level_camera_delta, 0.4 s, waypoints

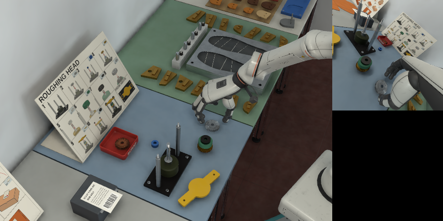R 183 1300 1163, 0 100 0, -100 0 8, 66, tips 21 23 177, 33 110 178, 9 110 178, -14 57 94, -31 55 85. Base. Camera 1350, 0 73 68, 100 0 0

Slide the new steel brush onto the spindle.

R500529500500500500501t500501500i500499500m500498500r500500500l501500499 B500500500
